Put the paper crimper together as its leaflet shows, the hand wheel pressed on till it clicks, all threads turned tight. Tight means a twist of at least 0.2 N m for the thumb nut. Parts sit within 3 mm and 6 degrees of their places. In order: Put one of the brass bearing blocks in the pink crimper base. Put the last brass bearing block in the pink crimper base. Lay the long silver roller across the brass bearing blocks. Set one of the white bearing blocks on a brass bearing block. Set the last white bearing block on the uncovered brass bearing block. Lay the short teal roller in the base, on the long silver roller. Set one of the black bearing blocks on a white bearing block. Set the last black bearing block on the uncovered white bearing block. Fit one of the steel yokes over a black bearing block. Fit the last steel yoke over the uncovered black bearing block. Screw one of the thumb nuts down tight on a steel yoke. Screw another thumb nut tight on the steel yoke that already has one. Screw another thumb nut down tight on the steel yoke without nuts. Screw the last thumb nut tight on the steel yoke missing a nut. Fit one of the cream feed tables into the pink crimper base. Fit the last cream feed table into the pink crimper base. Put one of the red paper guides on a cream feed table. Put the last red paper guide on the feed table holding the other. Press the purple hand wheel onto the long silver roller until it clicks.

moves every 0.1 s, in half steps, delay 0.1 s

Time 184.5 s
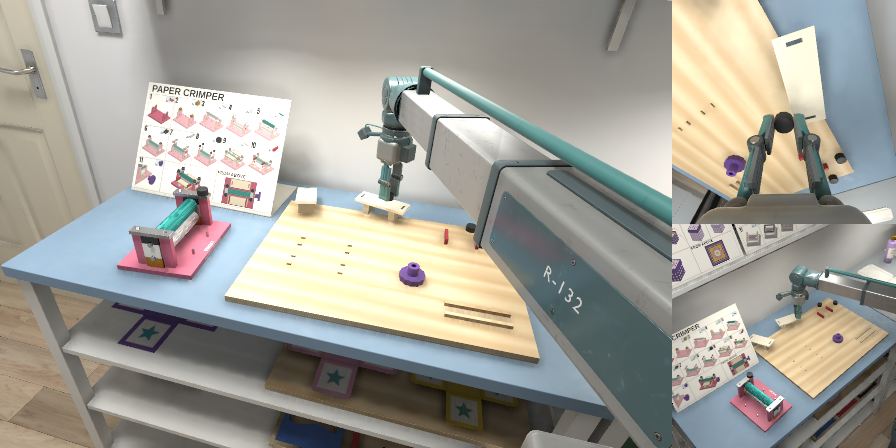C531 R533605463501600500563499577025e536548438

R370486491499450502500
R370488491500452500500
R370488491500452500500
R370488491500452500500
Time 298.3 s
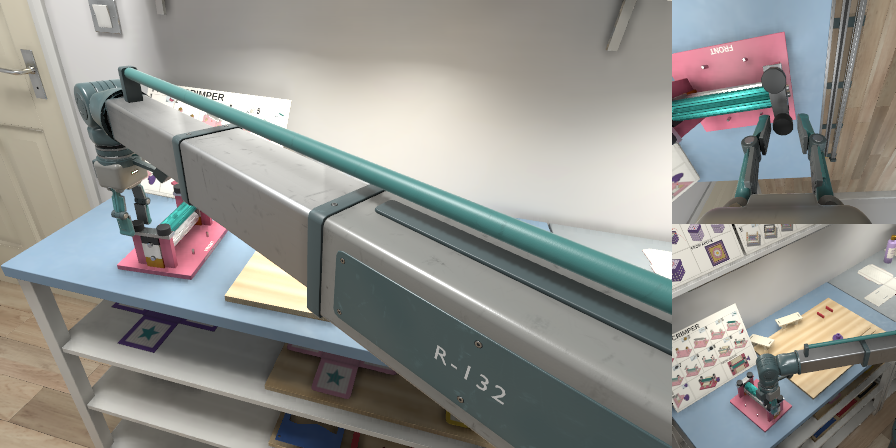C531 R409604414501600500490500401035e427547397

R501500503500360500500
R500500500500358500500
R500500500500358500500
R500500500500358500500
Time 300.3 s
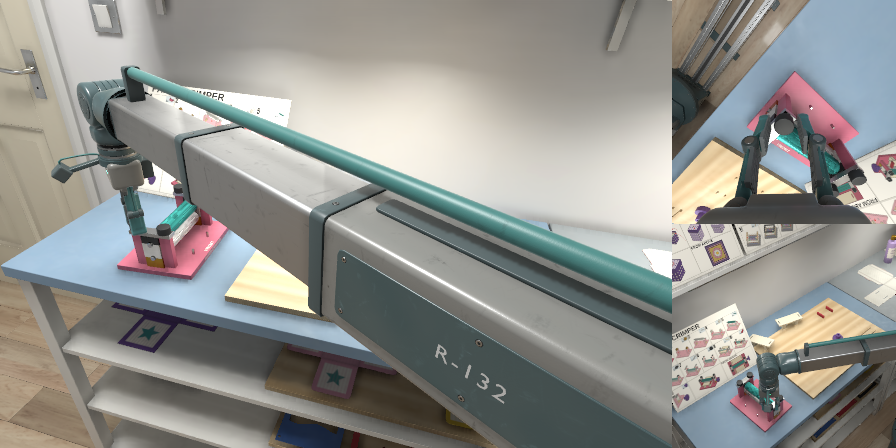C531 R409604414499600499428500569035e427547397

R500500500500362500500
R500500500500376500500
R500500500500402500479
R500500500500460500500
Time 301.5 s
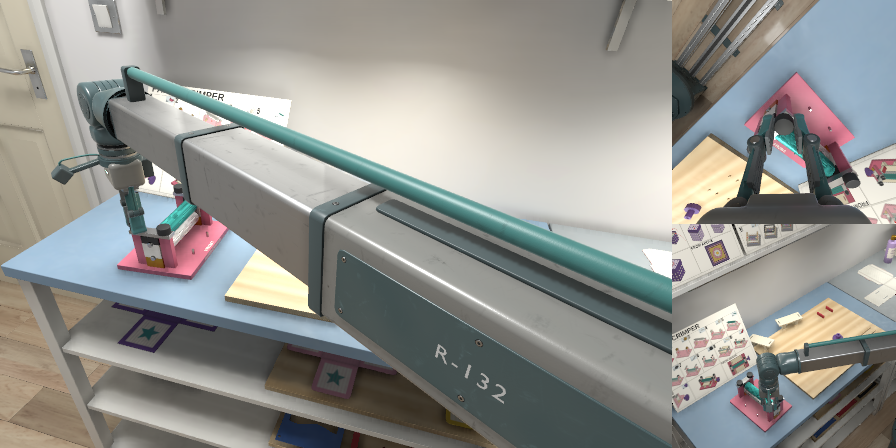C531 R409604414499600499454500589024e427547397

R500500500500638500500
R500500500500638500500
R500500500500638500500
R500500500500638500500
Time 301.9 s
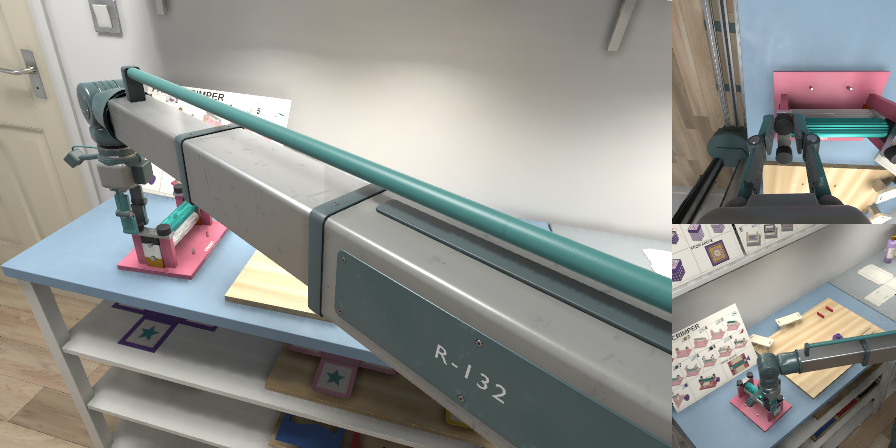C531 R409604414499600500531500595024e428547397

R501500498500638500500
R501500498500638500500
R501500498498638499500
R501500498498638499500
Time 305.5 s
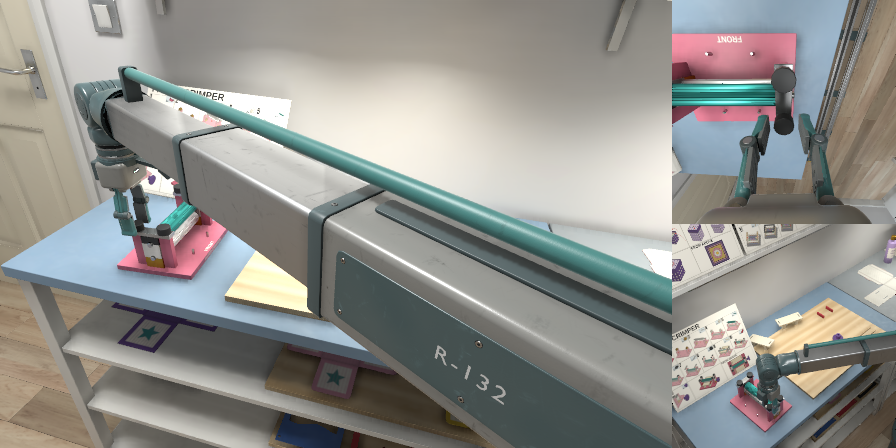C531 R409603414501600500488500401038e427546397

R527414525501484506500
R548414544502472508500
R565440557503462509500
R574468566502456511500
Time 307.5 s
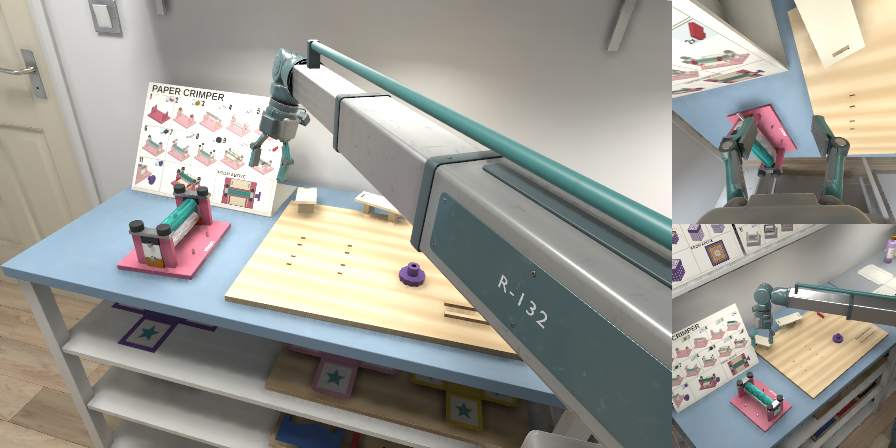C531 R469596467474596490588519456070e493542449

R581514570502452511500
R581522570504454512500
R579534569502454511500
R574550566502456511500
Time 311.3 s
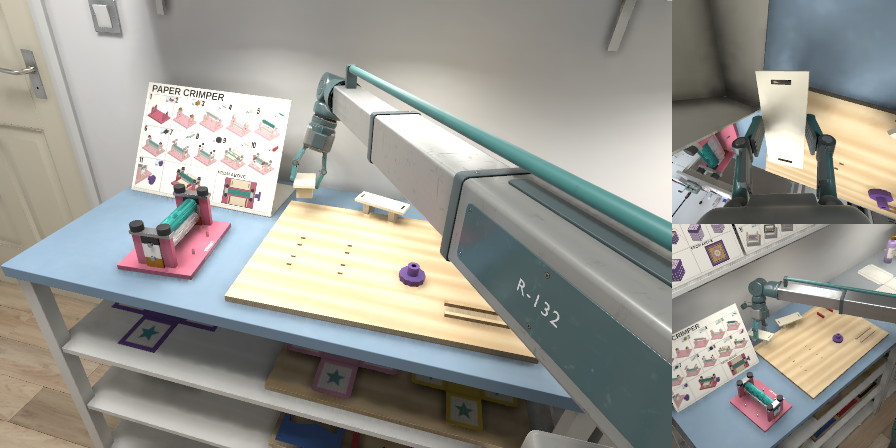C531 R486604482471594481596528497050e508547468

R440392439507506504500
R422414425508508506500
R411440413508510506500
R404460406510510507500
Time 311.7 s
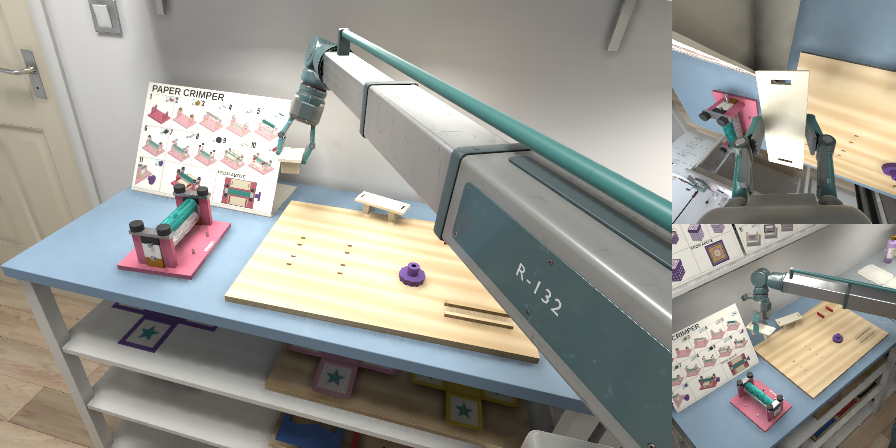C531 R476586472469594486595531494050e499533454

R400482401510510507500
R398496400510510507500
R398506400510512507500
R398512400512512508500
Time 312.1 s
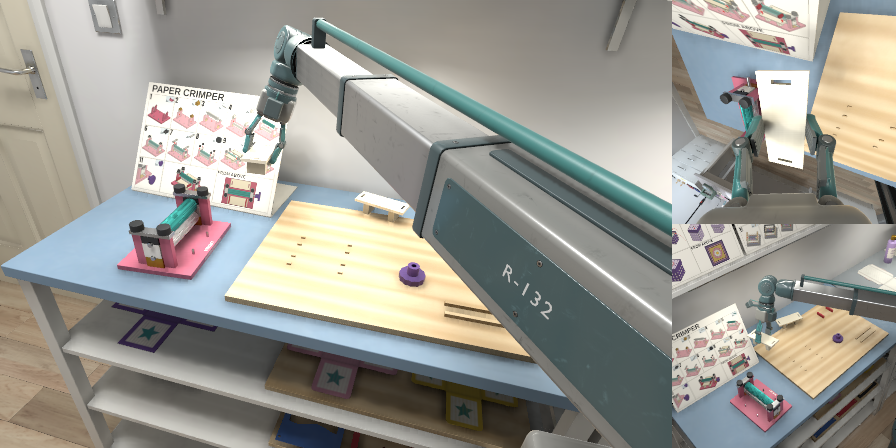C531 R459583456465594494594534490050e487532434

R400522401512512508500
R404536406510510507500
R416562416508508506500
R431588430507506504500
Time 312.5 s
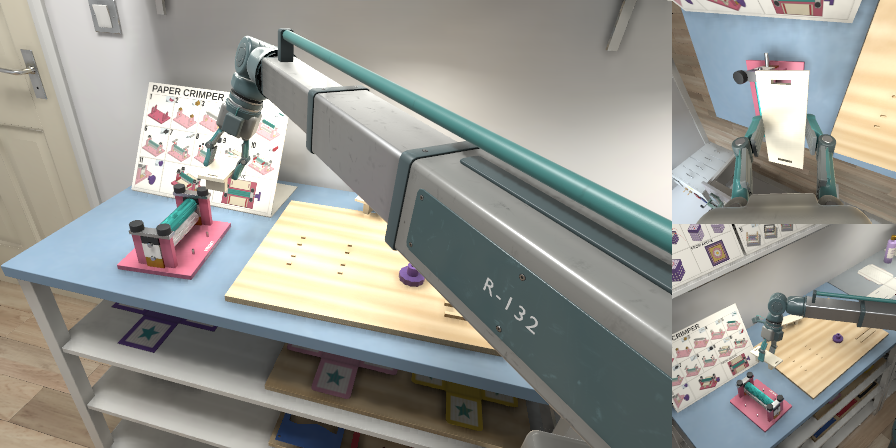C531 R442587440462592502591538487050e475538415

R453612452505504503500
R471622471503504502500
R487614487
R496594495
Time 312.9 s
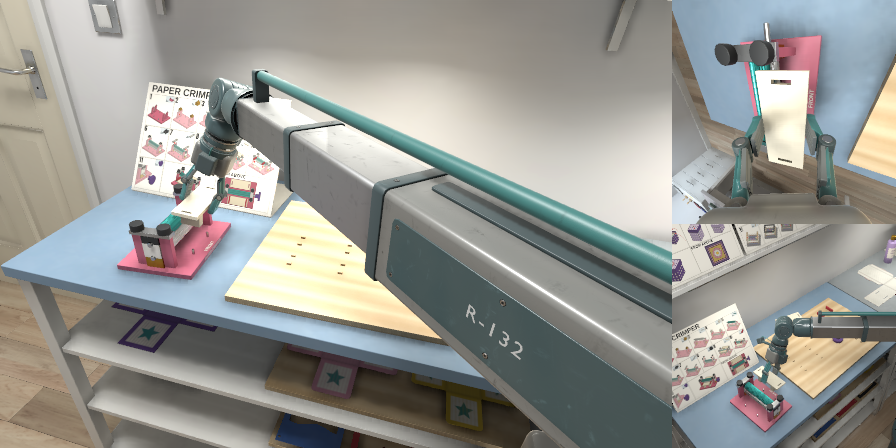C531 R434606432460592506590540485050e470555408

R499560497
R501530498
hold
hold
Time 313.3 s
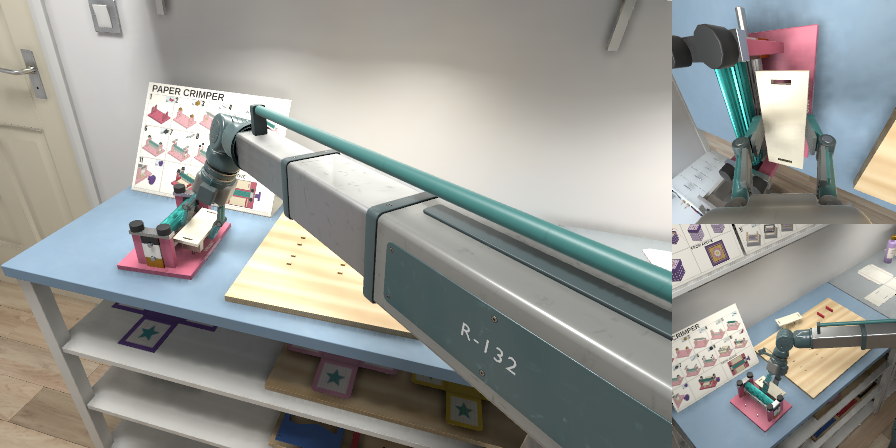C531 R434616432460592506590540485050e470561407

hold
R499500502
R499500502501498498500
R498502503501498496500
hold
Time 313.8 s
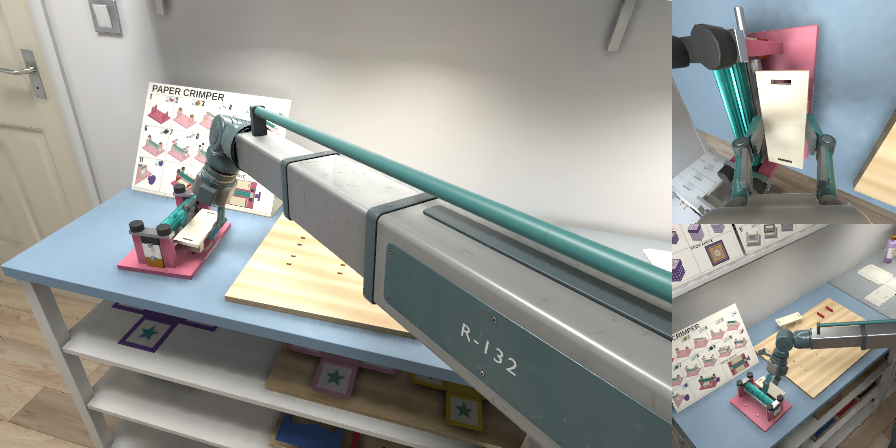C531 R434616432461592506591539486050e469561408

R497504501499500494500
R497508501498500492500
R496510499499500487500
R496512499499500487500
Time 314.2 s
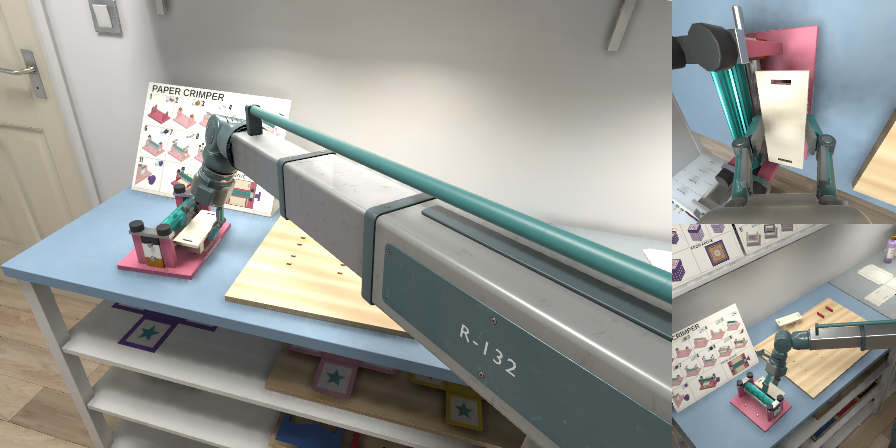C531 R433617432465594505592535486050e467561408

R496510499498500489500
R497510501498500492500
R497506501500500493500
R500504500
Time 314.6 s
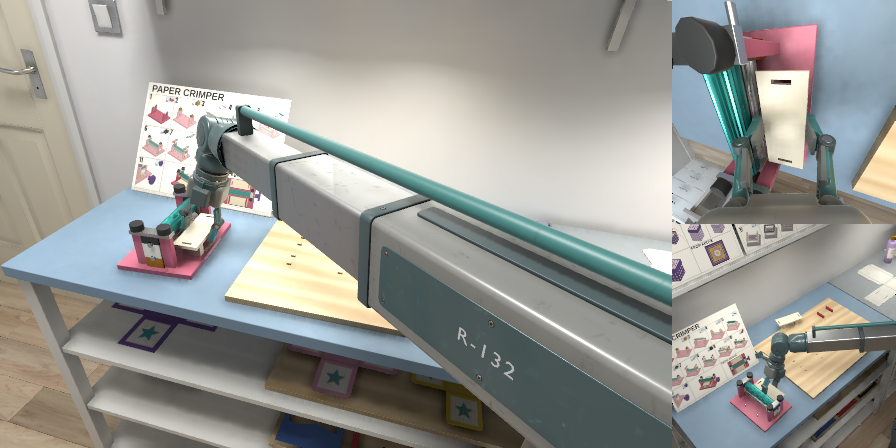C531 R433619432471595505594530485050e463562409

hold
hold
R502502501500500500510
R503502499500500500506
hold
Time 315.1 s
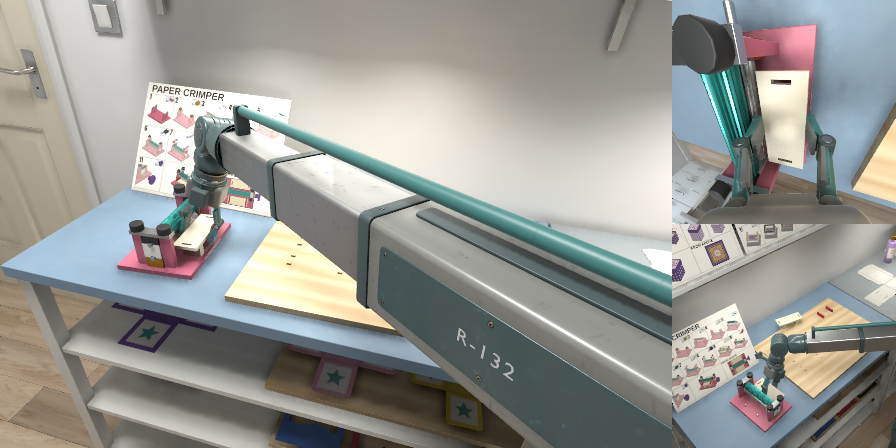C531 R433619432472596505595529485054e463562409

hold
hold
hold
hold
R508470498
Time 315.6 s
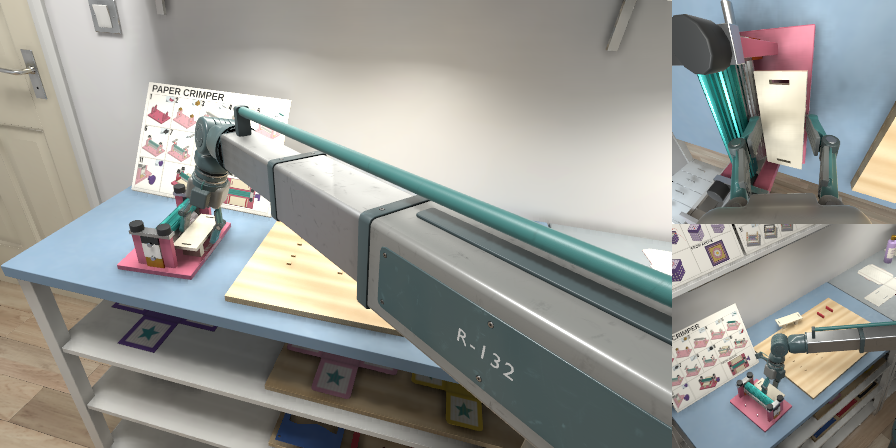C531 R433619432472596505595529485056e463562409

R518440498
R531406501501496498500
R543396507502492497513
R567420522504480491500
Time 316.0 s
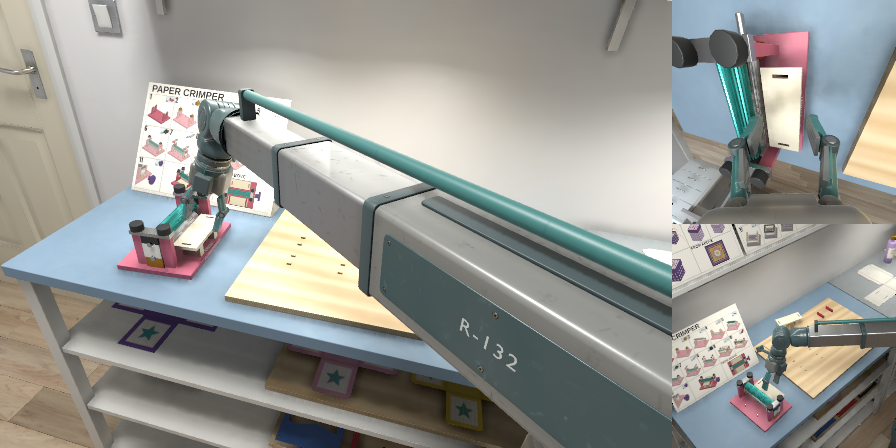C531 R437607432472596505595528487056e467551409

R592454534507470486500
R612486545508462481500
R618502549508460481500
R622508551509460479500
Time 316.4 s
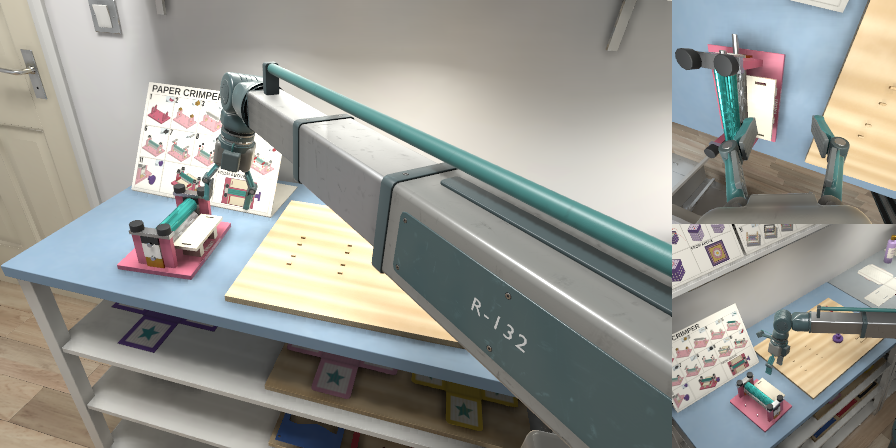C531 R454601439480598504598520506069e478545414

R622510551509460479500
R623512550512458479500
R621512549510458481500
R621512549509458479500
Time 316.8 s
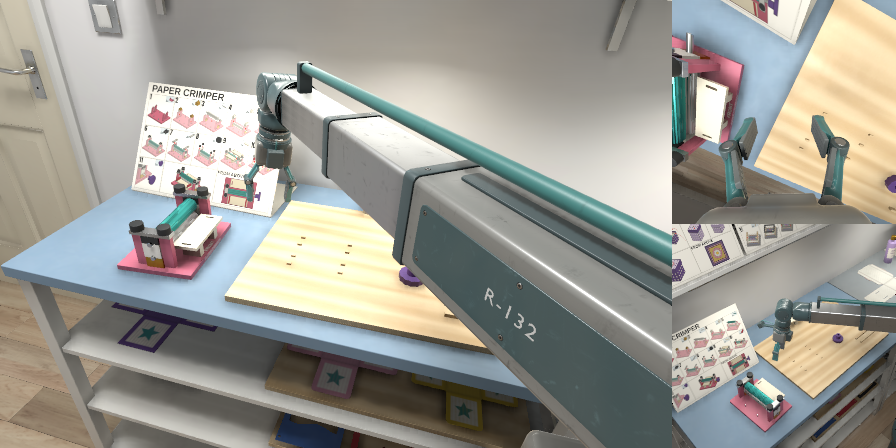C531 R474603447490599506595508530069e490546421

R620512550509460479500
R622512551510460478500
R620510550512458479500
R623510550512458479500
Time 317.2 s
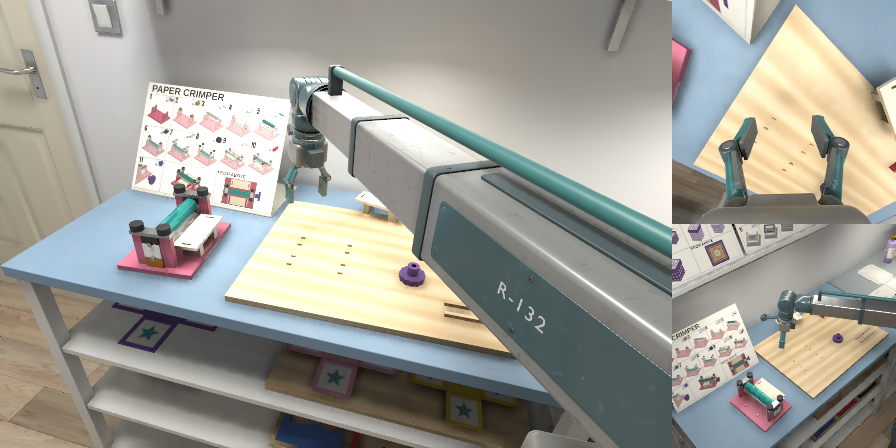C531 R492605454498600509587497549069e500547425

R621510549510458481500
R620510550509460479500
R620510550510460478500
R619510552512460479500
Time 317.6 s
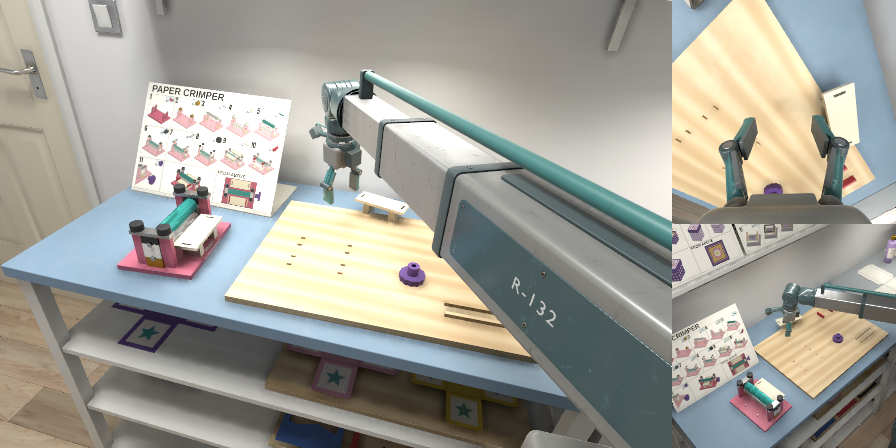C531 R512606462507599515572485568069e514549429

R614510549510460481500
R601510543509466482500
R579508533507472486500
R551504521
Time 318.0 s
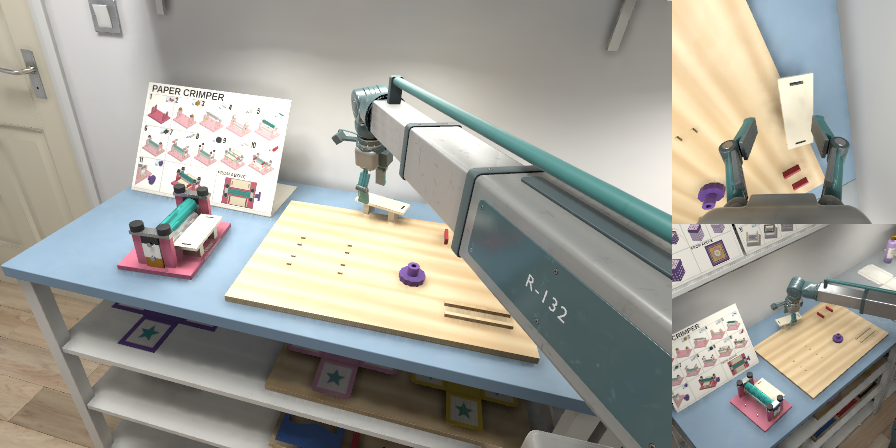C531 R532608471513596524551473581069e529552433

hold
R508500503501498498500
hold
hold
R500500500
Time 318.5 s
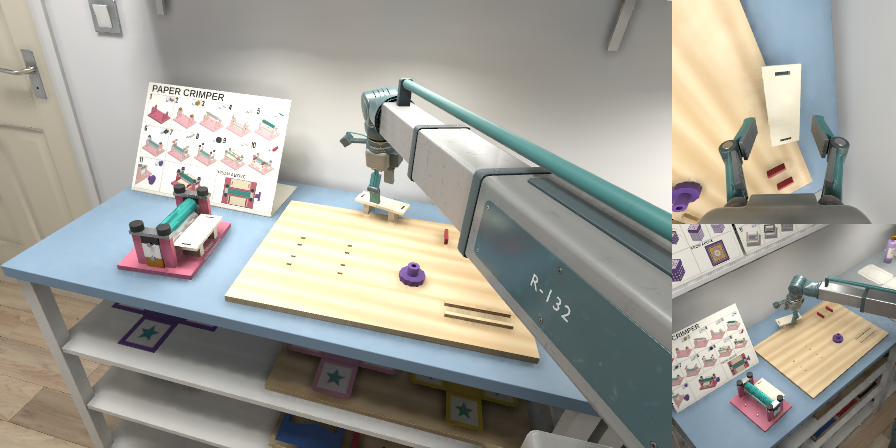C531 R535608472514596525548471583069e531553433

hold
R502510504
R503530509
R507548514
R509554515
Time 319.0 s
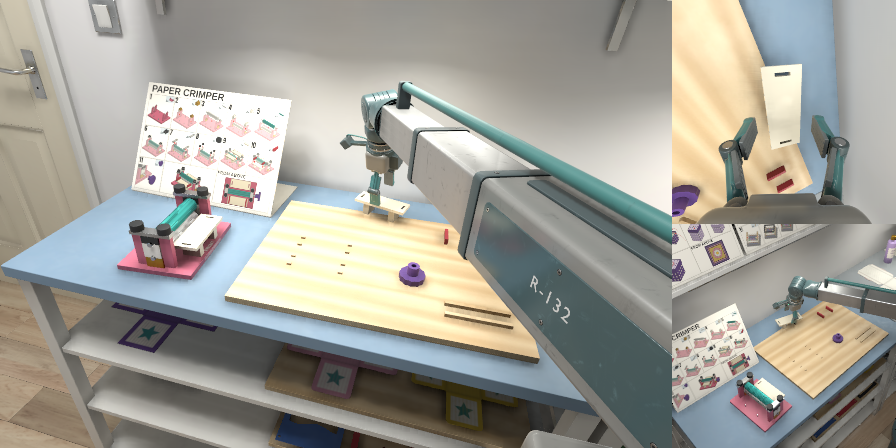C531 R535612473514596525548471583069e532556434

R508548513
R504532508
R501516506
hold
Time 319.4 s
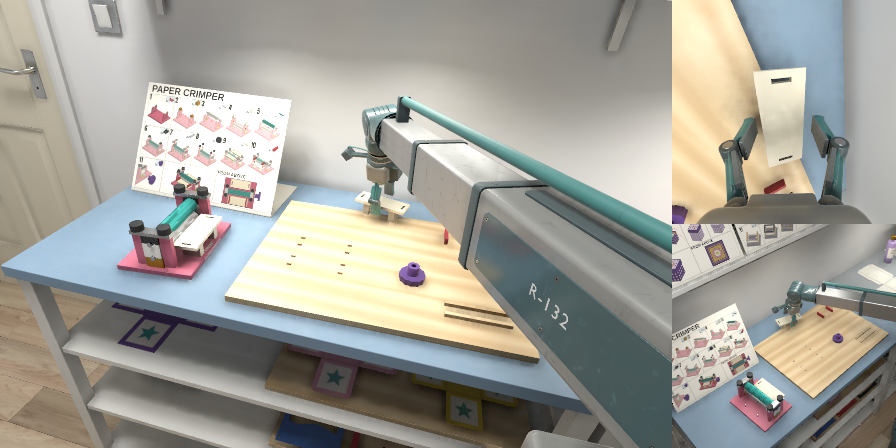C531 R536618475514596525548471583069e533562436

R500502500
R500502500500500500460
R500502500500500500460
R500500500500500500460
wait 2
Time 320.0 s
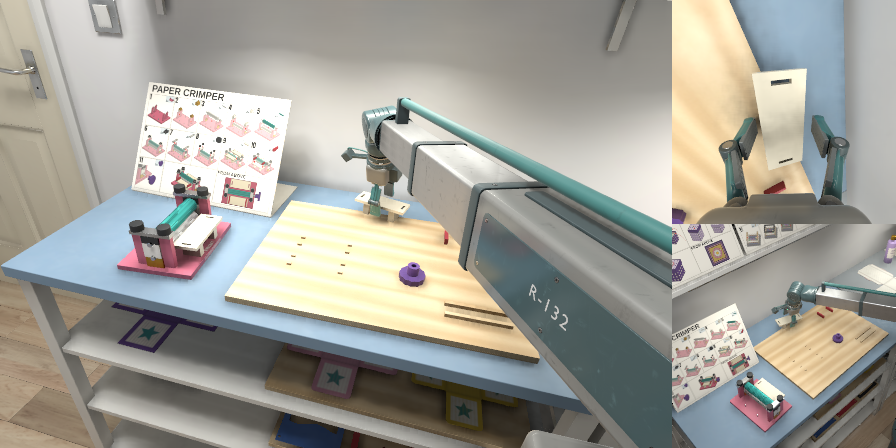C531 R536619475514596525548471583069e533562436

hold
R500500500500500500460
R500500500500500500460
R500500500500500500490
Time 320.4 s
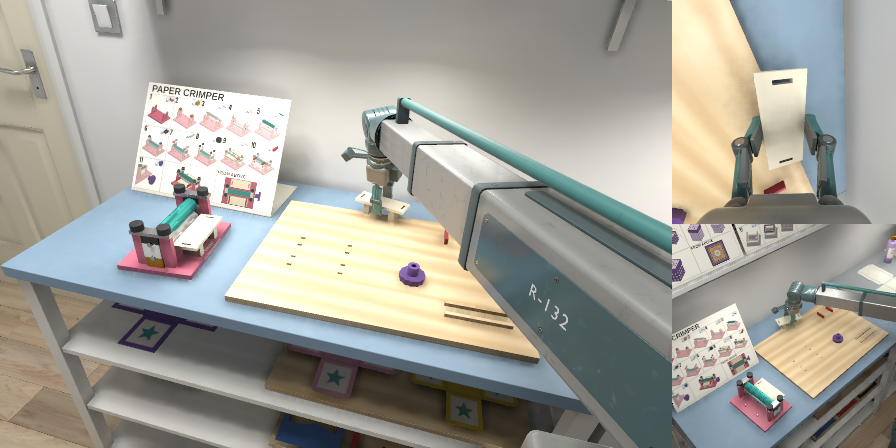C531 R536619475514596525548471583050e533562436

R500502500500500500490
R500502500500500500490
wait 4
R497470498
R488438497500504500500
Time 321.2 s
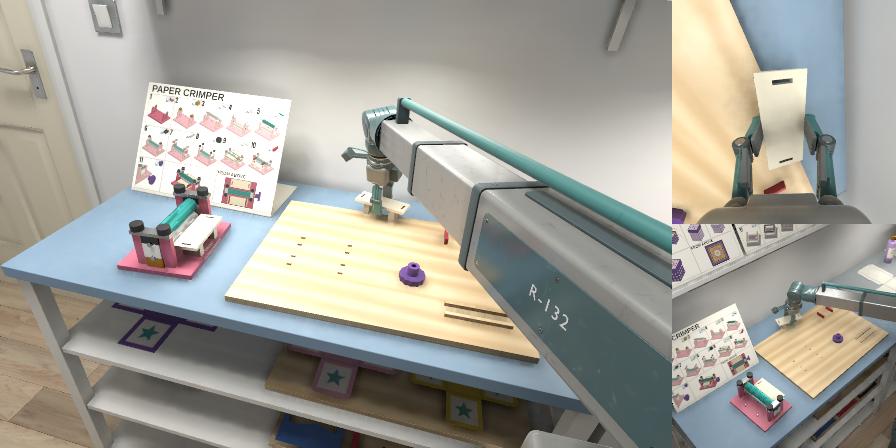C531 R536619475514596525548471583050e533562436

R460414488501510498500
R428412479501518498500
R397436471501526496500
R380456464501532496500
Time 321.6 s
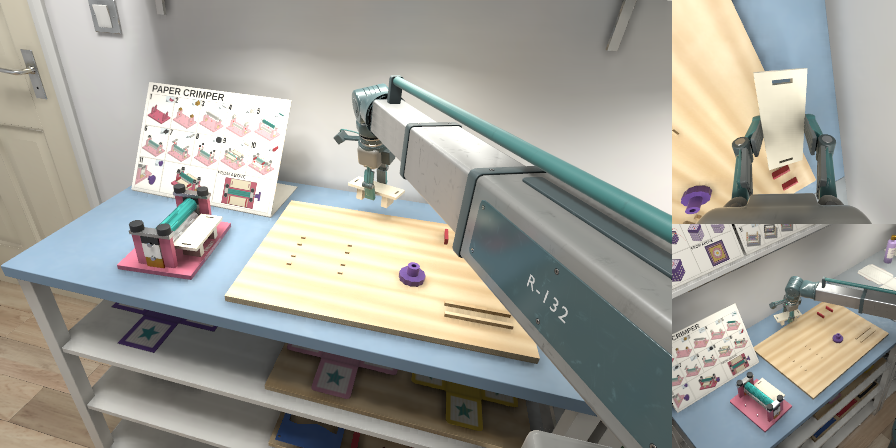C531 R527605472517595524554470578050e523550434

R369472462501536496500
R366478460502536497500
R366480460502536497500
R366480460502536497500
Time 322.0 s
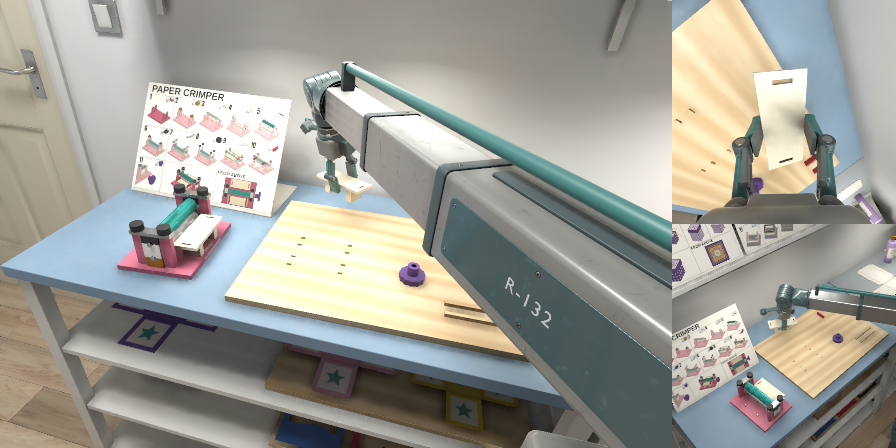C531 R505600466524595521569468565050e500546430

R366480460501536498500
R366480460501536498500
R366480460501536498500
R364480459502536497500
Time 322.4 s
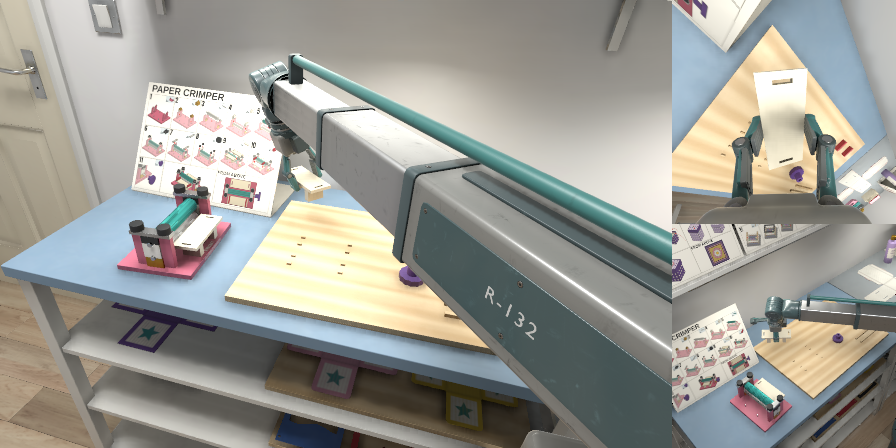C531 R483597459530594516580466549050e477544428

R363480460501536496500
R363480460501536496500
R363480460502534497500
R364480459501534498500
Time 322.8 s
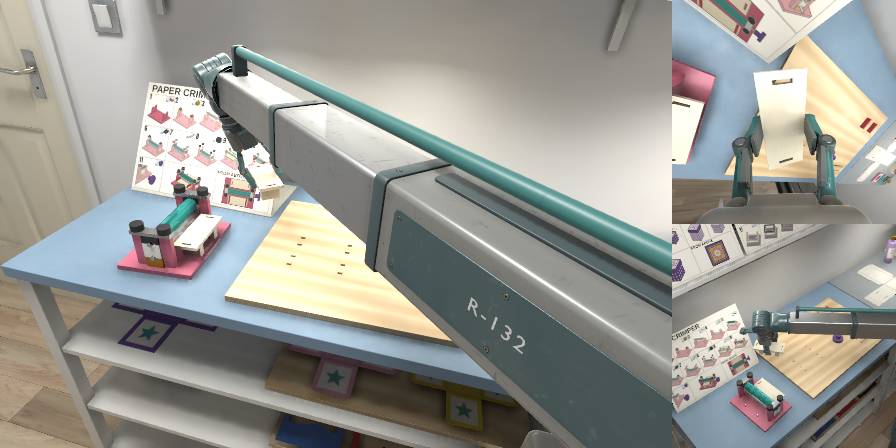C531 R460594453535593510588464532050e454541426

R364480459501536498500
R366480460501536498500
R364482459501536496500
R364482459501536496500
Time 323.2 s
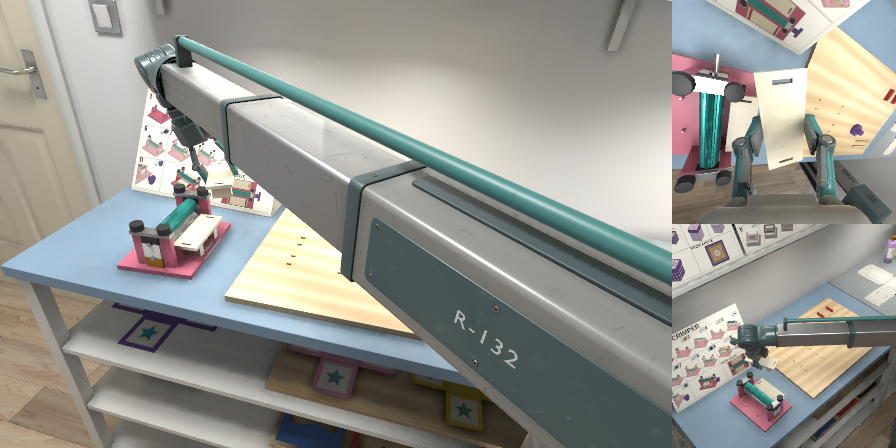C531 R437591446538593504592462513050e432539424

R364488459502536497500
R368500461502536497500
R378532463501532498500
R397566468501526498500
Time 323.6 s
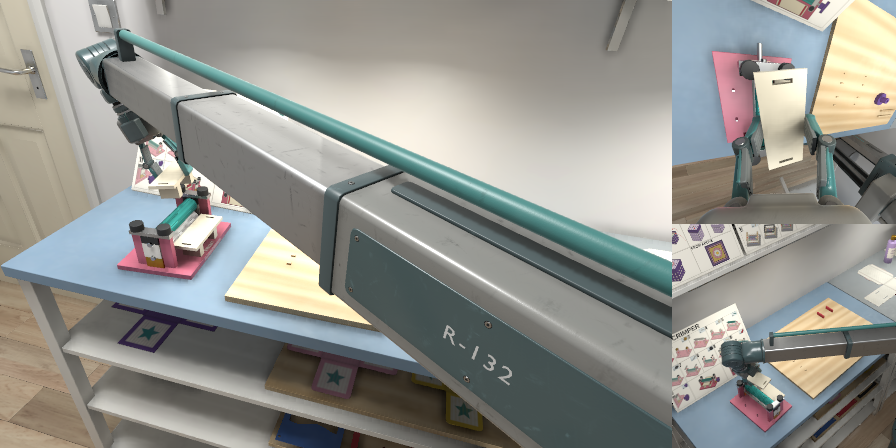C531 R415590440540592497591460493050e410539423

R428600479501518498500
R457616486500512500500
R480610494
R492592497
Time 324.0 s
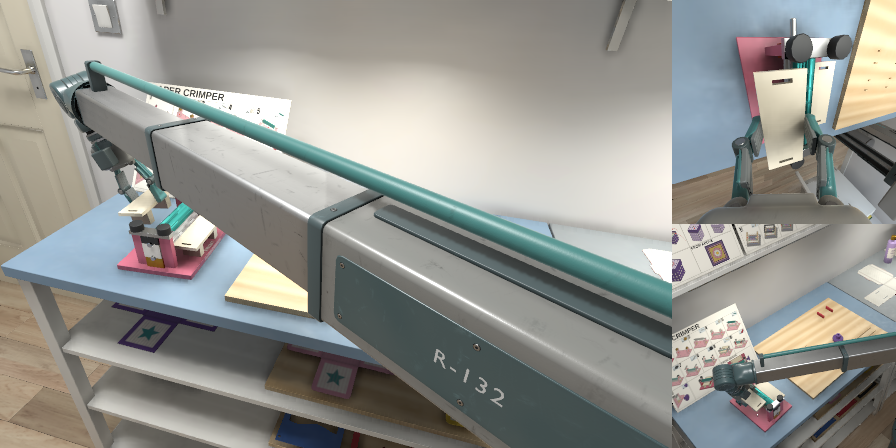C531 R405608437540591494590459485050e400555423

R498560499
hold
hold
hold
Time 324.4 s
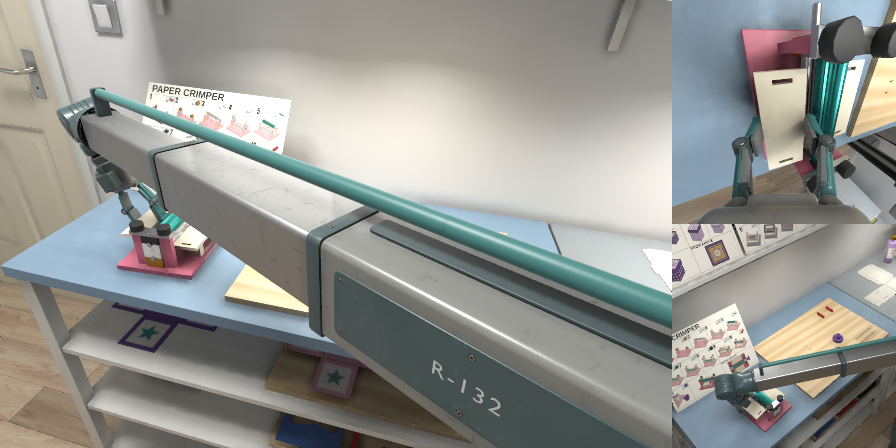C531 R405615437540591494590460485050e400562423

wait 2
R500500500
R501502498500498500500
hold
R503504499499498504500
R503508499502500508500
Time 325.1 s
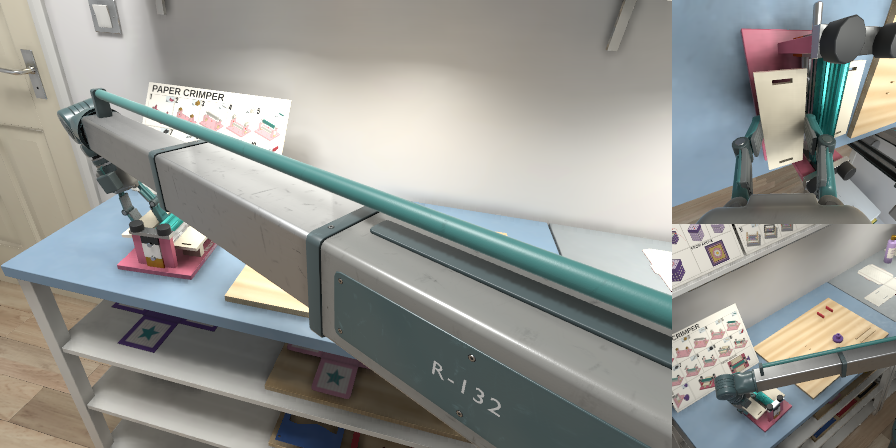C531 R405616436540592494590460486050e401562422

R504510501502500511500
R504512501501500513500
R504510501502500511500
R503508499502500511500
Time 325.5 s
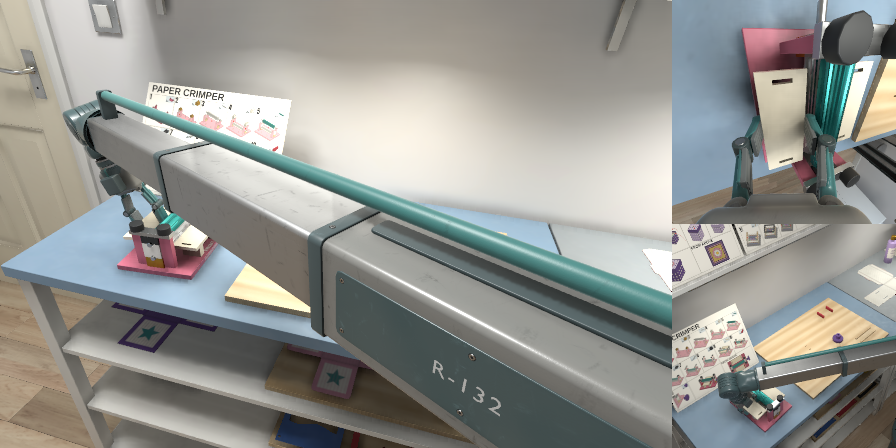C531 R406618436534594495593465486050e405562422

R501506498
hold
R500502500
hold
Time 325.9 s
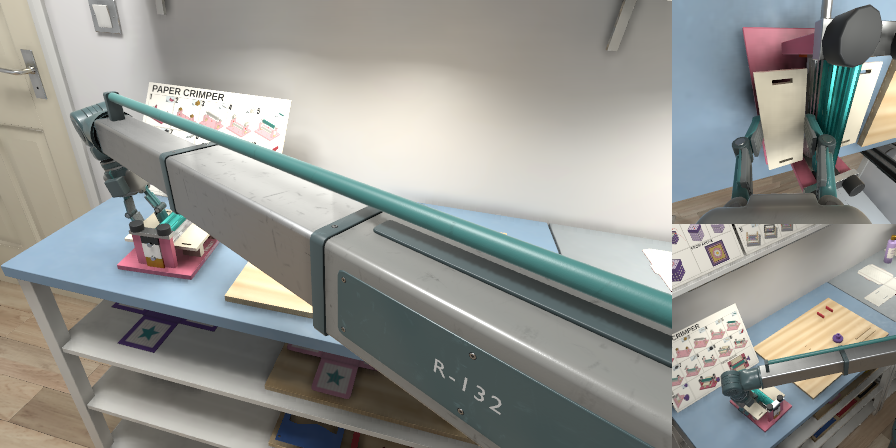C531 R406619436531595496594469485050e406563421

hold
R500500500500500500510
R498500499500500500506
hold
hold
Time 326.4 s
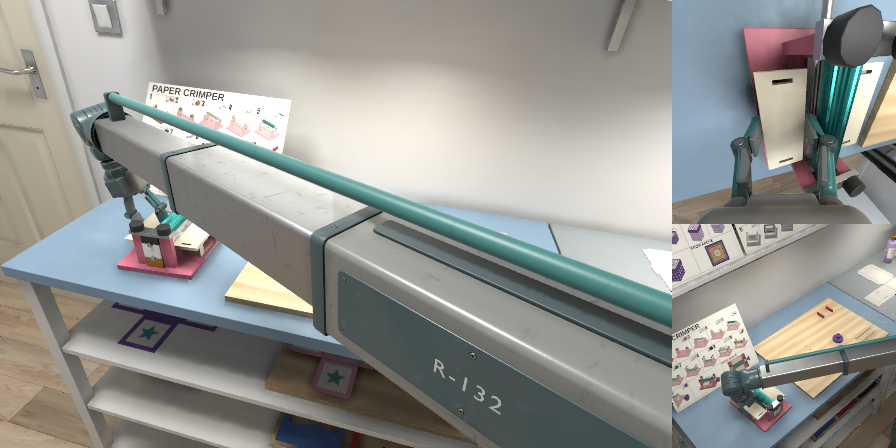C531 R406619436530595496594469485056e406563421

R500500500
hold
hold
hold
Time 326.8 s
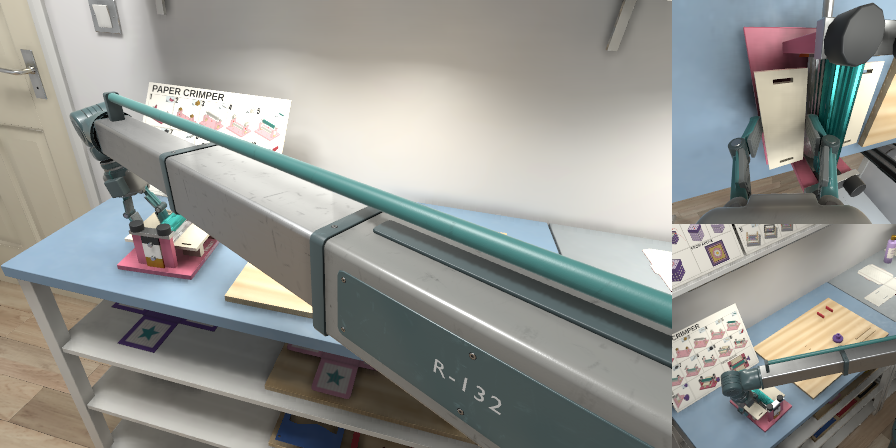C531 R406619436530595496594469485056e406563421

hold
R492470502
R483438503
R488406504
R508398506499500502468
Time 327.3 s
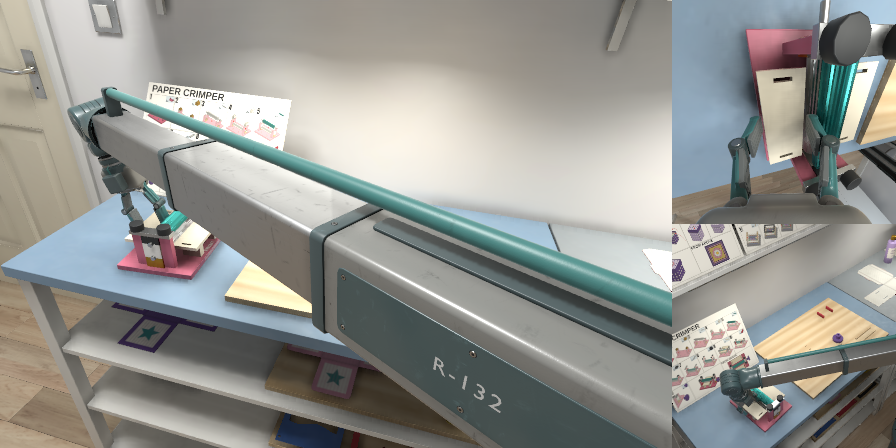C531 R405613437530595496594469485056e405556421

R553420506499502504500
R595454508501502506500
R624486508501502506500
R636502508501502506500
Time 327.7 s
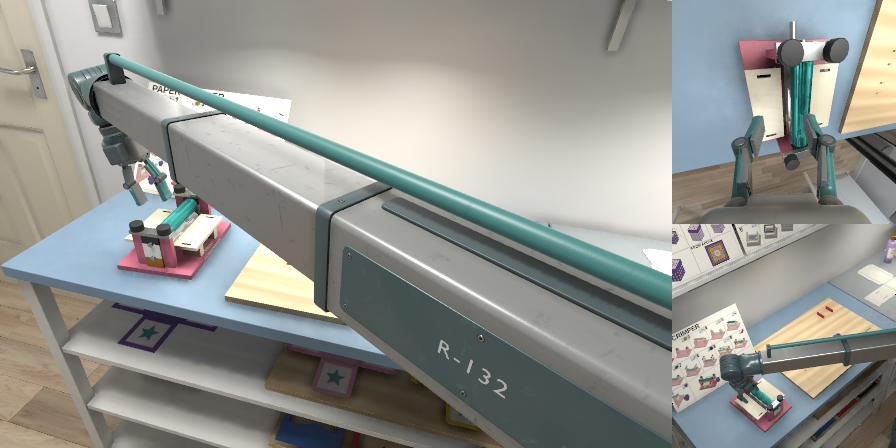C531 R414601438528596496595471484040e418546422

R638510509500502507500
R639510508502502508500
R639510508502502508500
R639510508503502507500
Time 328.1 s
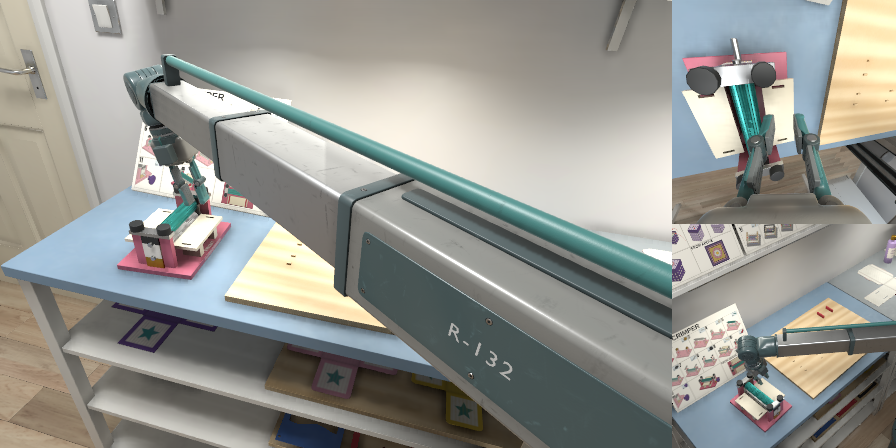C531 R434602439525597496595475483024e435546422

R638512509501502506500
R638512509501502506500
R638510509501502506500
R639510508501502506500
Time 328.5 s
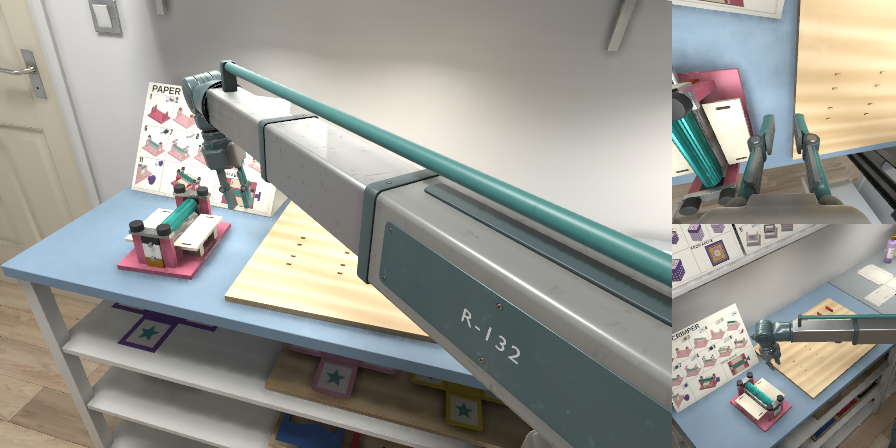C531 R460604440520598496596480482024e465548421

R639510508503502507500
R639510508502502508500
R638510509
R638510509500502507500
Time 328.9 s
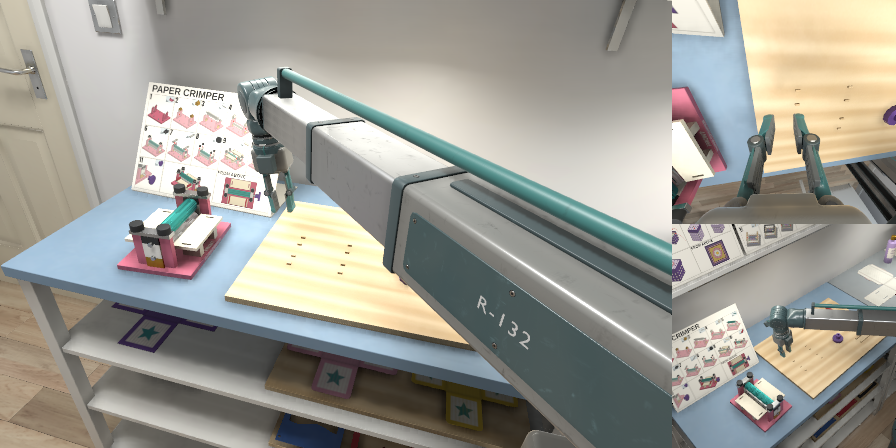C531 R483606441516599497597484481024e488549421

R638510509501502506500
R639510508503502507500
R639510508501502506500
R639510508501502506500
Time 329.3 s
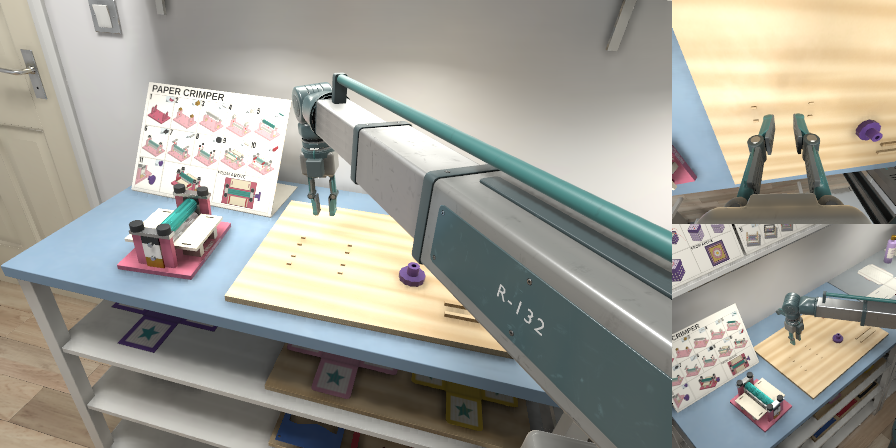C531 R506607443512599498597488480024e510550420

R638512509501502506500
R637512506503502507500
R637510506502502508500
R639510508
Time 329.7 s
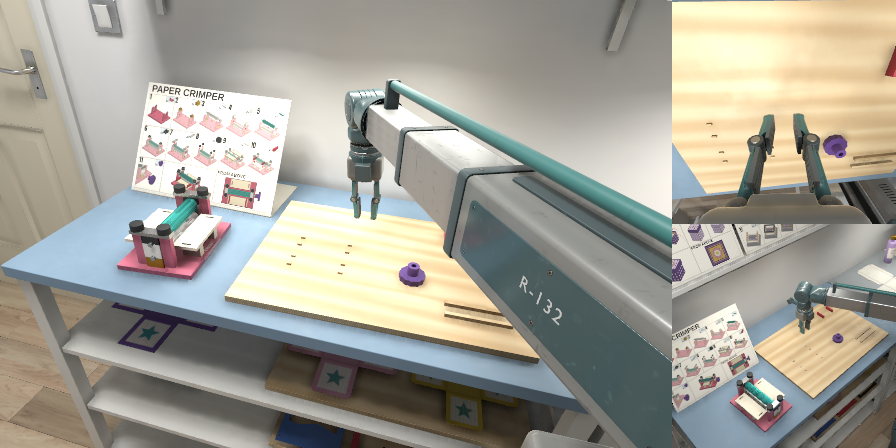C531 R526609444508600498597492478024e527551420

R638510509501502506500
R638510509501502506500
R636510508503502507500
R632510508501502506500
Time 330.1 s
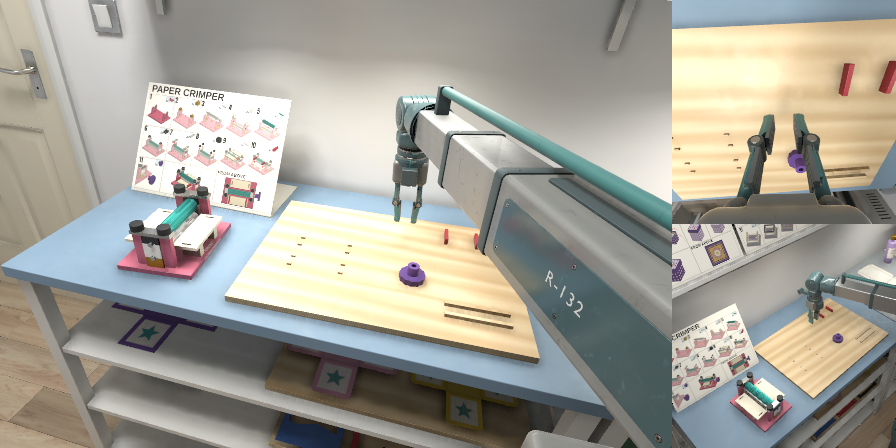C531 R552611445504600499597496477024e554553421

R615508507501502506500
R594506507
R560504504501502503500
hold
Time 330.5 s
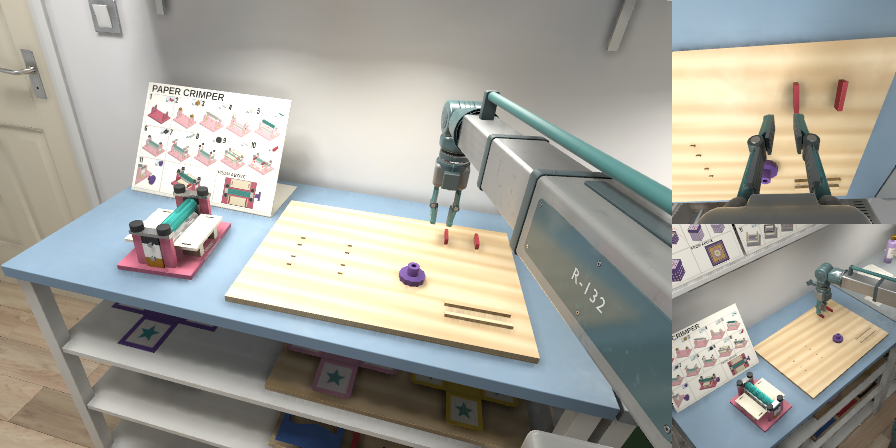C531 R570612446500600500597500476024e570554421

hold
hold
hold
R499522502500498500500
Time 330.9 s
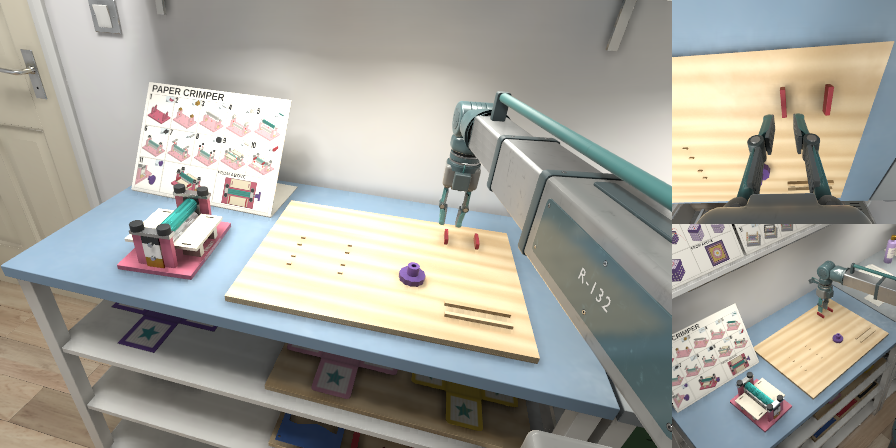C531 R572612446500600500597500476024e571554421

R499544502
R499558502500496500500
R499558502
R500542500
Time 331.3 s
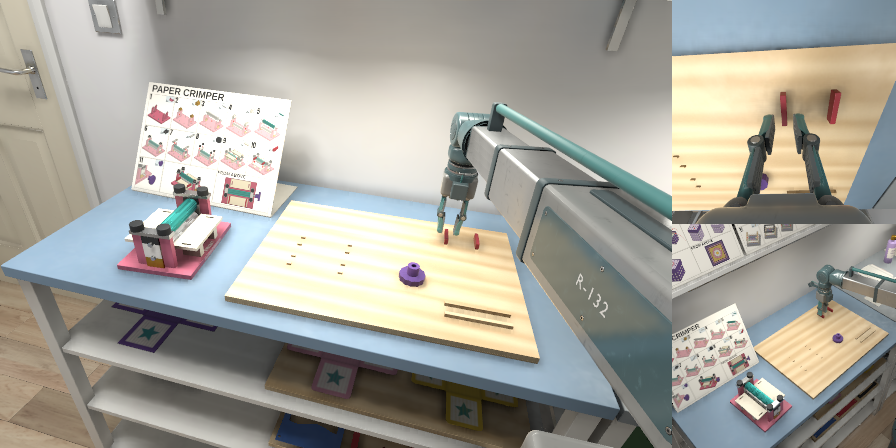C531 R572620446500600500597500477024e571561422

R500526500
R500512500
hold
hold
